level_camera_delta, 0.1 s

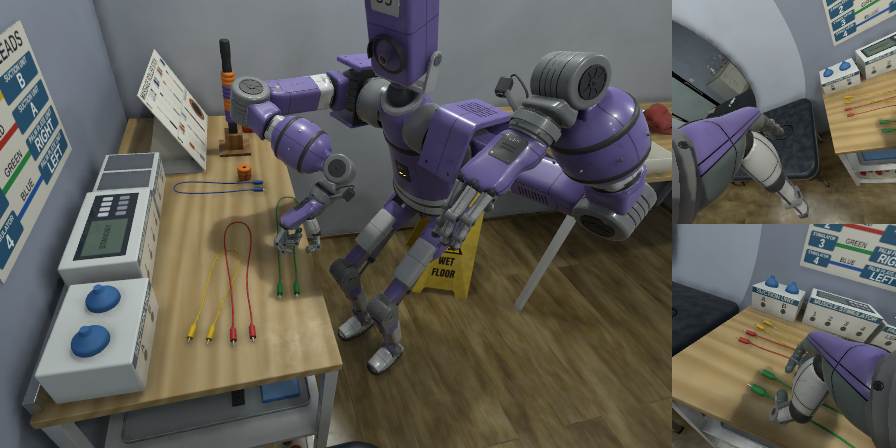R -37 655 659, 7 94 -34, -97 -2 -24, 17, tips 17 23 106, 17 67 108, 6 44 75, -10 40 66. L 223 352 450, 0 100 0, 78 0 62, 96, tips 15 12 123, 21 -106 124, 4 -106 125, -13 -107 122. Base. Camera 1517, 5 64 76, 100 -8 0

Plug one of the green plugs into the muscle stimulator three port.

R497536489491509497498t500501500i500500500m500500500r500500499 L500500500 B500500500
